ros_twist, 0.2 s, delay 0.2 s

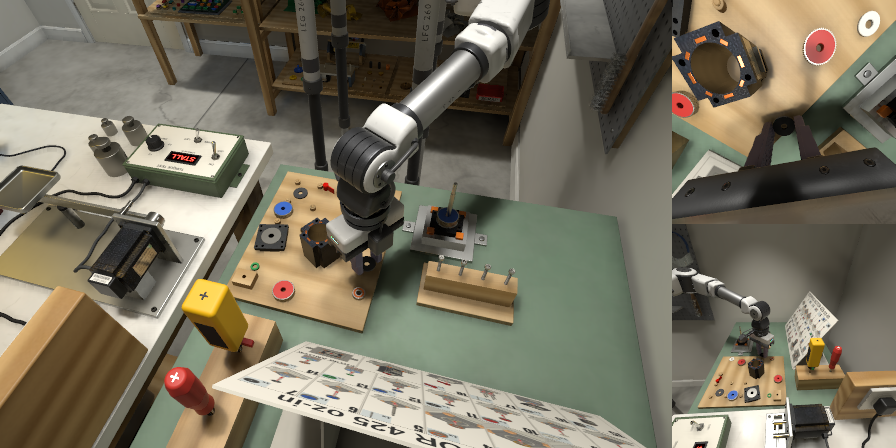R 744 162 50, -1 1 -100, -80 61 1, 29. Base. Camera 1103 255 612, -58 -23 -78, -29 96 -7

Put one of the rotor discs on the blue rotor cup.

twist: {linear: {x: -0.124, y: 0.115, z: 0.154}, angular: {x: 0.01, y: -0.01, z: 0.73}}
gripper: {position: 0.025}
cmd_vel: {linear: {x: 0.000, y: 0.000}, angular: {z: 0.00}}
